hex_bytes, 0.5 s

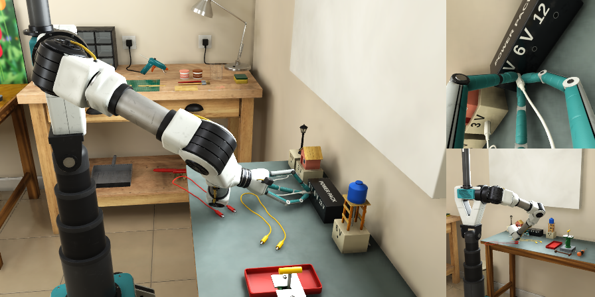R 273 677 1151, 93 32 16, -32 95 -5, 5, tips 0 -11 196, 5 4 197, -6 5 197. Camera 703, 0 41 91, 100 -1 0

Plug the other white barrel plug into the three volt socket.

7E9815765800800800FFF80076383F8BD87F86C73887286B
